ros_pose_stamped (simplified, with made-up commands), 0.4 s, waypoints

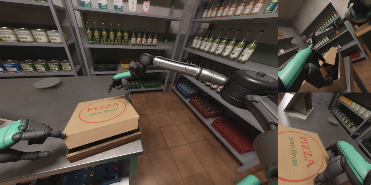R 561 -76 972, -13 22 -97, 67 74 8, 64, tips 15 -7 125, 15 100 125, 6 44 75, -10 40 66, -22 39 60. L 372 144 964, 6 -66 -74, -18 73 -66, 36, tips 15 -12 124, 15 -83 125, 6 -44 74, -10 -40 66, -22 -39 60. Base. Head -20 25. Camera 169 -31 1259, 76 -31 -57, -34 -94 6
right_pose: {position: {x: 0.5613, y: -0.0756, z: 0.9724}, orientation: {x: -0.354, y: -0.927, z: -0.080, w: 0.100}}
right_gripper: {position: 0.0636}
right_thumb: {thumb_x: 0.0153, thumb_y: -0.0066, thumb_z: 0.1246}
right_index: {index_x: 0.0150, index_y: 0.1002, index_z: 0.1254}
right_middle: {middle_x: 0.0064, middle_y: 0.0439, middle_z: 0.0747}
right_ring: {ring_x: -0.0098, ring_y: 0.0403, ring_z: 0.0656}
right_little: {little_x: -0.0216, little_y: 0.0390, little_z: 0.0596}
left_pose: {position: {x: 0.3718, y: 0.1440, z: 0.9644}, orientation: {x: 0.094, y: -0.929, z: 0.357, w: 0.002}}
left_gripper: {position: 0.0363}
left_thumb: {thumb_x: 0.0150, thumb_y: -0.0122, thumb_z: 0.1244}
left_index: {index_x: 0.0146, index_y: -0.0830, index_z: 0.1251}
left_middle: {middle_x: 0.0063, middle_y: -0.0439, middle_z: 0.0742}
left_ring: {ring_x: -0.0096, ring_y: -0.0403, ring_z: 0.0655}
left_little: {little_x: -0.0215, little_y: -0.0393, little_z: 0.0597}
base: {forward: 0.0000, left: 0.0000, turn_left: 0.000}
head: {pan: -0.350, tilt: 0.439}

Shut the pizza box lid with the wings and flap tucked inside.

right_pose: {position: {x: 0.6081, y: -0.0237, z: 0.9519}, orientation: {x: -0.536, y: -0.833, z: 0.104, w: 0.088}}
right_gripper: {position: 0.0632}
right_thumb: {thumb_x: 0.0155, thumb_y: -0.0061, thumb_z: 0.1245}
right_index: {index_x: 0.0153, index_y: 0.1009, index_z: 0.1256}
right_middle: {middle_x: 0.0064, middle_y: 0.0437, middle_z: 0.0752}
right_ring: {ring_x: -0.0098, ring_y: 0.0403, ring_z: 0.0657}
right_little: {little_x: -0.0214, little_y: 0.0386, little_z: 0.0591}
left_pose: {position: {x: 0.3323, y: 0.0506, z: 0.9620}, orientation: {x: 0.065, y: -0.922, z: 0.382, w: -0.024}}
left_gripper: {position: 0.0359}
left_thumb: {thumb_x: 0.0152, thumb_y: -0.0119, thumb_z: 0.1243}
left_index: {index_x: 0.0156, index_y: -0.0812, index_z: 0.1251}
left_middle: {middle_x: 0.0063, middle_y: -0.0439, middle_z: 0.0741}
left_ring: {ring_x: -0.0096, ring_y: -0.0403, ring_z: 0.0656}
left_little: {little_x: -0.0206, little_y: -0.0391, little_z: 0.0595}
base: {forward: -0.0001, left: 0.0001, turn_left: 0.000}
